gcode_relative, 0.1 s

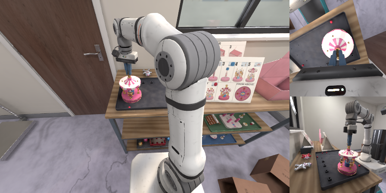R 525 225 207, 0 0 -100, 33 95 0, 7. Base. Camera 5 147 518, 71 -3 -71, -4 -100 0

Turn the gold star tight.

G91 G1 X-0.1 Y-1.0 Z0.0 A0.2 B-0.1 C-12.9 S0.0
